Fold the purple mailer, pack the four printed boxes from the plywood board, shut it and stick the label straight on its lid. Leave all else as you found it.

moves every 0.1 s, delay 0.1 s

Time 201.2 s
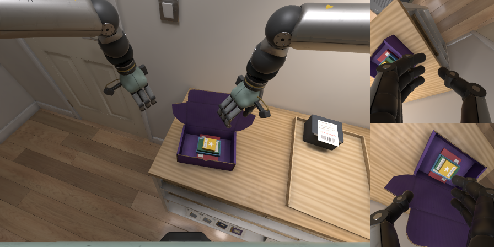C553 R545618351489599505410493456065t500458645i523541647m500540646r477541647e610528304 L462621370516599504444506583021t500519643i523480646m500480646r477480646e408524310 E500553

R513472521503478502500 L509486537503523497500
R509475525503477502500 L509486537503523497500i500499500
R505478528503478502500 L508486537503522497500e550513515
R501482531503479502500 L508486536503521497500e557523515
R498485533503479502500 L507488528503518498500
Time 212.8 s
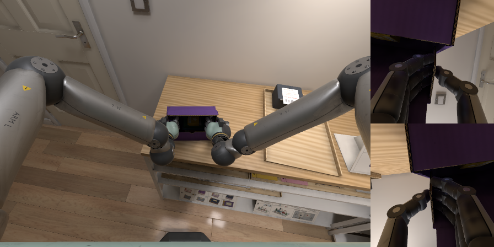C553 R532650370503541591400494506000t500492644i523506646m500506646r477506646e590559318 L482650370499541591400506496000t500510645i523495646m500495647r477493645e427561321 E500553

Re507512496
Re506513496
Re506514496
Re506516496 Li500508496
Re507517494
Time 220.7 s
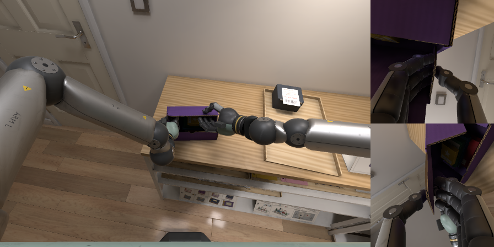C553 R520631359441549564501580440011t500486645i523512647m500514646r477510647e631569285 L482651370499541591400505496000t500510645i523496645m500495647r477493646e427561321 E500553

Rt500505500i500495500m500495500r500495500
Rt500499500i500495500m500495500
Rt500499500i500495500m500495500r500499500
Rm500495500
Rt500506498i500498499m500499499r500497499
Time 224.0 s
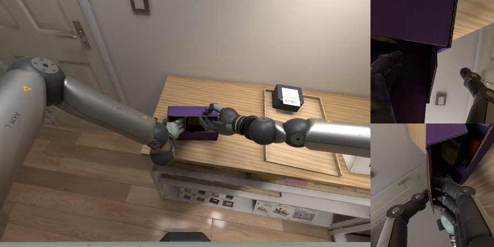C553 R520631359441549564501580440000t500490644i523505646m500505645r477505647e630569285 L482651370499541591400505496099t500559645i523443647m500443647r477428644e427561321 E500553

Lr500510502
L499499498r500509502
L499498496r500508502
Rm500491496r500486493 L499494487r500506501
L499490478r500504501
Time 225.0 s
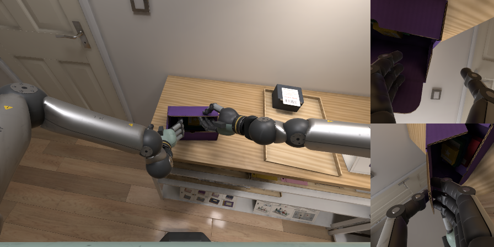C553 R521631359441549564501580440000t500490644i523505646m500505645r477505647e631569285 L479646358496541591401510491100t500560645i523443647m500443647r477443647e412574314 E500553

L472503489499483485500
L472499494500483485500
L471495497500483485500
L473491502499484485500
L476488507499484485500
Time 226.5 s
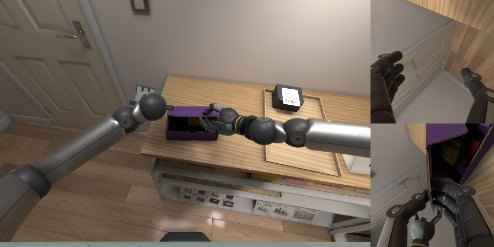C553 R520631359441549564501580440000t500490644i523505646m500505645r477505647e631569285 L457632374462567564485564424100t500560645i523443647m500443647r477443647e407612287 E500553

L519495524500484485500
L520498523499483485500
L522500521499483485500
L523504519500484486500
L523506518500484486500
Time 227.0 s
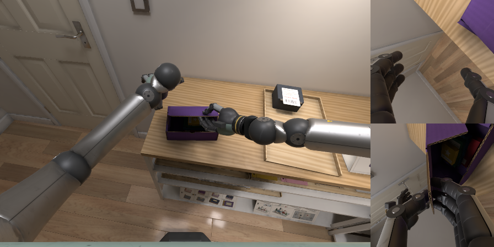C553 R520631359441549564501580440000t500490644i523505646m500505645r477505647e631569285 L467630386463578551525561425100t500560645i523443647m500443647r477443647e428612297 E500553

L524508518499483485500
L526511516499484485500
L526513515500484485500
Rt500521489r500485492 L525514513500483485500
L524515511500483485500
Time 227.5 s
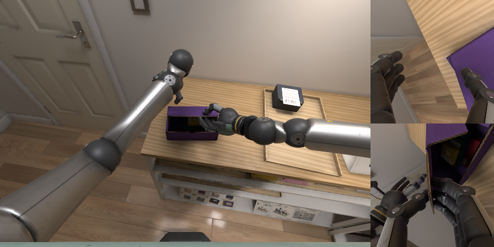C553 R520631359441549564501580440000t500490644i523505646m500505645r477505647e630569285 L482637397473588538566546440100t500560645i523443647m500443647r477443647e448608302 E500553

L524517510500484485500
L524518509500484485500
L524519508500483485500
L523520506499484486500
L519520503499486487500
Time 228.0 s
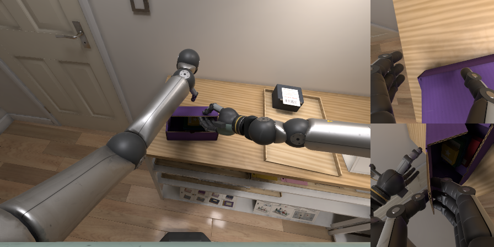C553 R520631359441549564501580440000t500490644i523505646m500505645r477505646e630569285 L496647403488594531591523466100t500560645i523443647m500443647r477443647e465601304 E500553

L515518501500489489500
L508518497501493494500
L503517494501497498500e499505497
L499514492500499499500e495509496
L498510492
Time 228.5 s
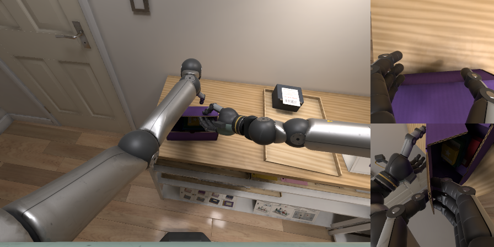C553 R520631359441549564501580440000t500490644i523505646m500505645r477505646e630569285 L504657403497596529598508483100t500560645i523443647m500443647r477443647e472599302 E500553

L499505494
hold
hold
R499503498508499498500 L499500498501500500500
R499506497515499496500 L499499497502500500500
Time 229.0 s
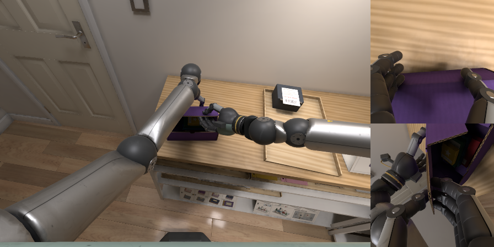C553 R520631359441549564501580440000t500490644i523505646m500505645r477505646e630569285 L504661401498596529598507483100t500560645i523443647m500443647r477442647e471602301 E500553

R499507497518499496500 L498499497502500500500
R499507499519498496500 L498500498502500500500r500500499
R500508499519499495500i500486494r500487494 L499499497502500500500t500500499
R500509501519499494500 L499499497503500500500
R500510503519500494500r500490495e488521504 L498499497506500500500
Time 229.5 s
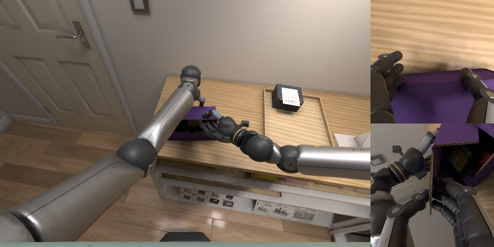C553 R520634358443531576508594467000t500490645i523508647m500505645r477502645e629580282 L504661401498594533598508484099t500559645i523443647m500443647r477442646e470605300 E500553

R500510505518501493500 L499498496508500500500
R499510507518501492500i500483493m500492497 L499498495509501500500t500502500r500501501
R499510510518502491500 L499498494510501500500t500503500
R499511511518503490500 L500498494510501500500
R500510510516503491500 L500499494510501500500
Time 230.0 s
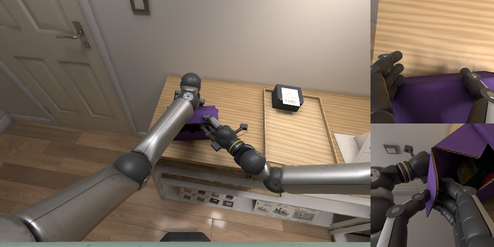C553 R521638360446512583520598499000t500490644i523507647m500505646r477503646e622591284 L504660401497588547599510486098t500558645i523443647m500443647r477442646e466613294 E500553

R500507506510502494500 L500499495t500503499
Rt500520490i500485492m500490495r500486493
L500500496500502501500
Lt500504500
L500500496500501500500
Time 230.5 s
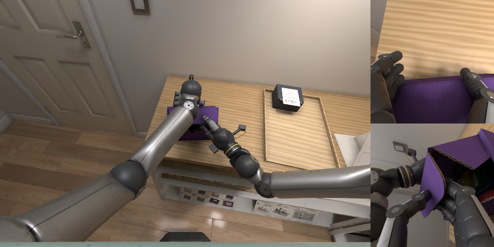C553 R521640362448503585528595514000t500491644i523506647m500506646r477505647e618597284 L504659401497583555598512487098t500559645i523443647m500443647r477442647e463617290 E500553

R500501501499501500500t500515493i500489494m500492496r500489495
R501503501496501500500t500505498i500496498m500497499r500496498 L500500496501501500500t500504499
R503506501493501501500t500499500i500501500m500501500r500501500 L500500496502501501500
R502506502491501501500 L500500497502501501500
R500507502489502502500i500502500m500501500r500500499 L500500497503502500500
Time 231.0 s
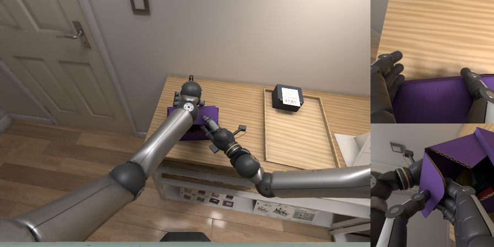C553 R521641362448506585527596509000t500489644i523506647m500507647r477507647e619596284 L504659400497582557598512488099t500560645i523443647m500443647r477442647e463617290 E500553

R499507502486504503500t500501500i500502500m500501500r500499499 L500500497503502500500
R498507501483505504500t500499499i500504500m500503499r500500498e503489506 L500500497502501500500
R497507501481505504500t500496499i500508500m500508499r500504497
R497508503480505504500t500493499i500511500m500512499r500508497 L500500497501501501500
R496507503480505504500t500491499i500513500m500514498r500513498
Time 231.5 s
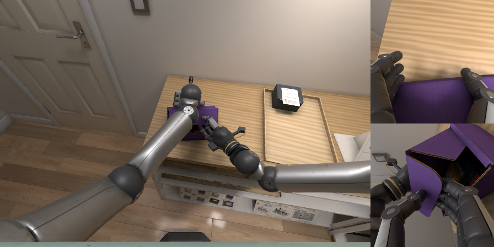C553 R521645362453525584520596483015t500481645i523510647m500513647r477512647e621591286 L504659401497580560599512488100t500560645i523443647m500443647r477442647e462619289 E500553

R495506502480504504500t500488499i500513499m500514498r500513500
R495505501480504504500t500485499i500514499m500511500r500512501 L500501497t500503499
R496503500481505504500t500482499i500512500m500509501r500511501
R496502501482504503500t500480499i500512500m500508501r500511501
R496501502483504503500t500480499i500508500m500507500r500510500
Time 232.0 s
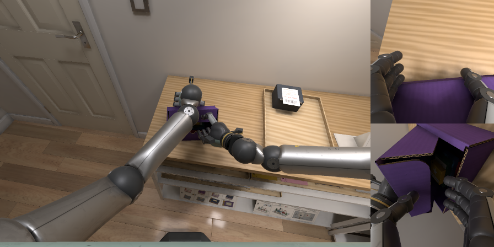C553 R520648361456549575509586449047t500466643i523530647m500531646r477529646e622585288 L504659400497579561598513488099t500560645i523443647m500443647r477442647e461619288 E500553

R496501502484504503500t500483500m500505500r500506500 Lt500503499r500500499
R496501502486503503500i500504500
R498500502492502502500t500491501i500502500
R499499502t500494501 Lr500499500
Rt500496501
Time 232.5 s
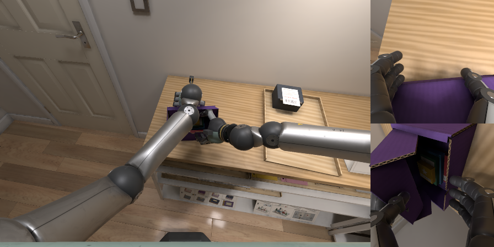C553 R518650361457564564500571430069t500451643i523538646m500537646r477537646e621580291 L504659400497580560598513488100t500560645i523443647m500443647r477442646e462619288 E500553

Rt500499502
Rt500500502
Rt500501502
Rt500501501
Rt500501501
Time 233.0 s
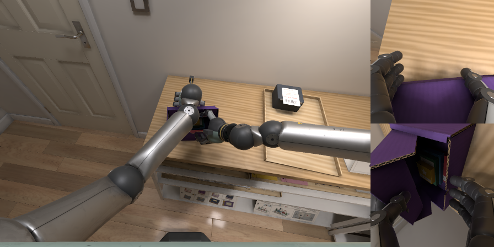C553 R518650361457564564501571429067t500453645i523538646m500538646r477537646e621580292 L504659400497580560598513488100t500560645i523443647m500443647r477442646e462619288 E500553

Rt500501500
Rt500501500
hold
Rt500499500
Rt500499500
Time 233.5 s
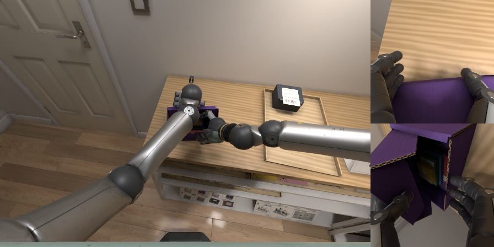C553 R518650361457564564501571429063t500457645i523538646m500538646r477537646e621580292 L504659400497580560598513488100t500560645i523443647m500443647r477441646e462619288 E500553

Rt500499500
R499503497t500499500 L500501498502501500500
R499510490 L500500497504499500500t500502500
R500513487500499500500 L500500496507499501500
R500510491 L500499497509499501500
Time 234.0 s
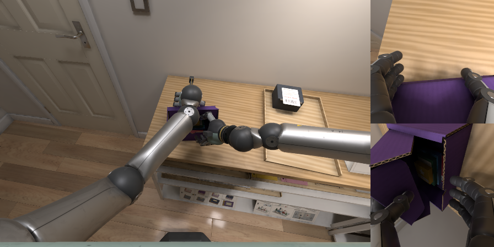C553 R518652359457564564501571429062t500458645i523538646m500538646r477537646e622582291 L504659400497578562599513489100t500560645i523443647m500443647r477441646e461619288 E500553

R499509495 L500499497510500501500r500501500
R499510496 L499499497511500501500
R499510496 L499499497512500501500
R499509497 L499499497512500500500t500499500e490506494
R499509497 L499499497512500500500
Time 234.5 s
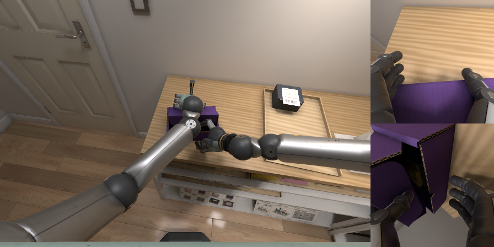C553 R519658356457564563501571429062t500458645i523538646m500538646r477537646e621585289 L504658399496566575598516492101t500562645i523443647m500443647r477442646e457623284 E500553

R499510497 L499499497512500501500
R499509497t500498499e497502502 L499499497511500501500t500499500
R499508497 L499499498511499500500
R499507497 L499499498510499500500
R499506497 L499499497510500501500
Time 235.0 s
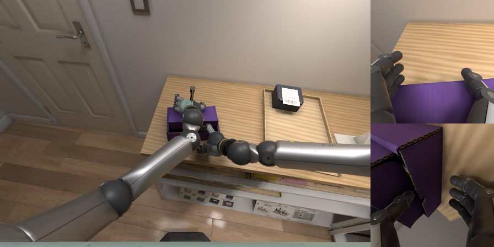C553 R519663354457564563501571429061t500459645i523538646m500538646r477537646e620587289 L504657399495551586598517495100t500560645i523443647m500443647r477442646e454626281 E500553

R499505498 L499499498509500501500
R499504498 L499500498508500500500
R499503498t500499501 L499500498506500500500
L498501498
Rt500501501
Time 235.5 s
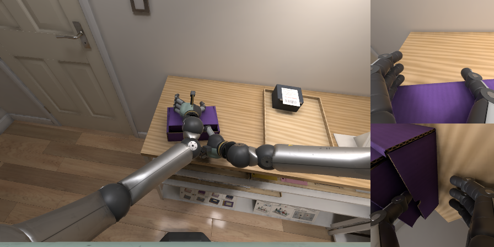C553 R519666354456564564501571430064t500456644i523538646m500538646r477537646e620588289 L505656399495540591598518497100t500560645i523443647m500443647r477442646e453627279 E500553

Rt500502501
hold
R501499497t500500501i500497500m500497500r500497500
R503495493t500501500i500493500m500493500r500493500
R505491489t500500499i500490500m500490500r500490500
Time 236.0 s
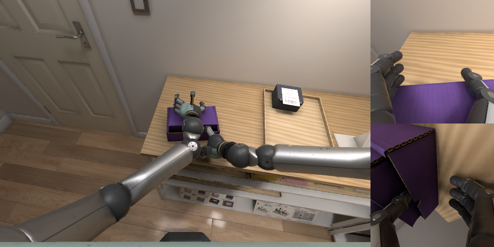C553 R519666353456564564501571429065t500455645i523538646m500537646r477537646e620588289 L504657398495540592598518497100t500560645i523443647m500443647r477442646e453627279 E500553

R508489486t500499499i500488500m500488500r500488500 L499500499
R512488484t500503500i500499500m500499500r500499500 L500492493497500500500
R516489480t500517498i500495499m500495499r500495499 L501478482489500500500e496499503
R520490480499501502500t500532494i500489497m500489497r500489497 L502470475483500499500e498496508
R522491483498503504500t500501500i500496500m500496500r500496500 L503470472479500499500e503492514
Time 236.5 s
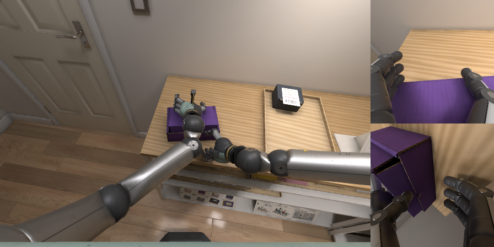C553 R525661345457564563501571429051t500459645i523528646m500528646r477528646e627584282 L505653395495547588598518496100t500560645i523443647m500443647r477442646e452627279 E500553

R524493491496505508500t500495501i500497501m500497501r500498501 L504477472478500499500e505487520
R526496501493507512500t500491503m500501502 L506483472478500499500
R527497508492509515500t500501501 L505490472479500500500
R528498512491510516500t500507500 L504495473480500500500
R528498513491510517500t500509500m500499500 L502500478484500499500
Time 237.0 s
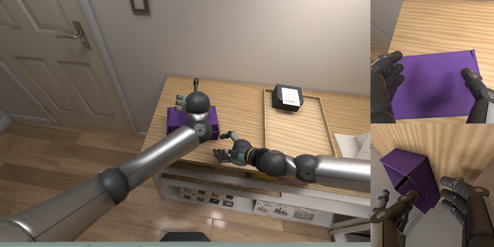C553 R539657343452562562481562424038t500466645i523522647m500522647r477522647e636577271 L507643379496577563599514490100t500560645i523443647m500443647r477442646e451620289 E500553

R528498513491510518500t500514497i500492498m500492498r500492498 L501506483490500499500
R529498512491510518500t500501500i500501500m500500499r500499500 L500512488495500500500
R528498512491510517500t500501500i500501500m500502500r500501500 L500515491
R527498513491511517500t500500501m500504501 L500516493
R528499513490511517500 L499515495
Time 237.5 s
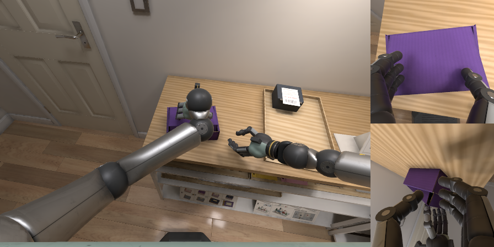C553 R554656351444556562449536422027t500475644i523520646m500520646r477520646e640572263 L509648371496587550599511488100t500560645i523443647m500443647r477442646e451619290 E500553

R528498512491510517500 L498514496
R527498512491510517500 L498513496
R528499512491511517500 L499511497
R528498513491511517500 L499509498
R528498513491510517500e499501503 L499506499t500499501
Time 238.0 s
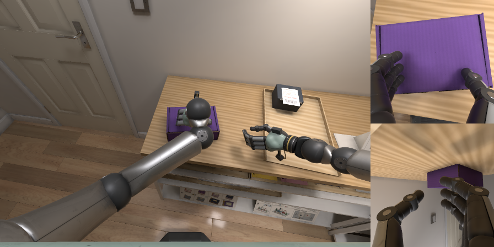C553 R570656358439548564428501431028t500476645i523521646m500522647r477522646e642572260 L508655369497587550599511488100t500560645i523443647m500443647r477442646e453623285 E500553

R527498513491510518500 Lr500500501
R527498513491511518500 L499500499
R527499512491511517500
R527498512491510517500
R527498512491510517500
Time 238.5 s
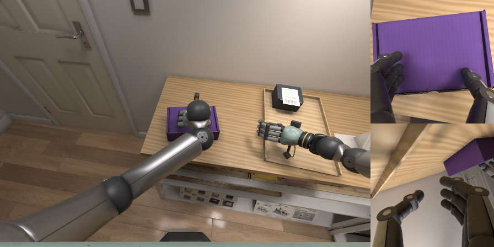C553 R586655366438538568422464449028t500477645i523521646m500522647r477522646e641573261 L509657369497587550599511488099t500559645i523443647m500443647r477442647e454624283 E500553

R527498512490511517500
R527498513491511517500
R527498513491511517500
R527498512491511517500
R527498512491511517500 Lt500500499r500500499
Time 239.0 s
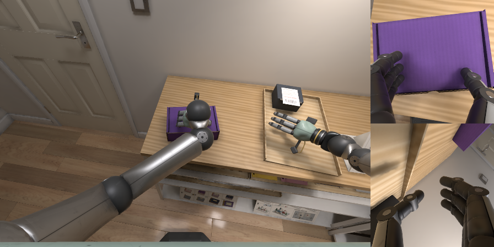C553 R602655374440531574432432473028t500477645i523521646m500522647r477522646e639578262 L509657369497587550599511488099t500560645i523443647m500443647r477442647e454624283 E500553

R526498512491510517500
R527497513491510517500
R526497512491511517500
R527498512491511518500
R527498513491511518500
